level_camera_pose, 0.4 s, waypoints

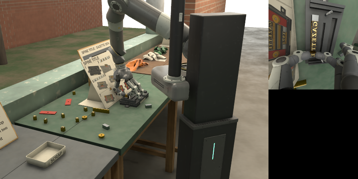R -44 623 1556, 19 98 -7, 90 -20 -39, 12, tips 0 -20 157, 30 95 176, 0 15 160, -30 94 176. Base. Camera 1462, 0 35 94, 100 0 0
R489656639519598493590480461012t500500500i500500500m500500500r500500500 B500500500

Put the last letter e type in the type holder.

R489658639508600497591491460000t500506497m500490496
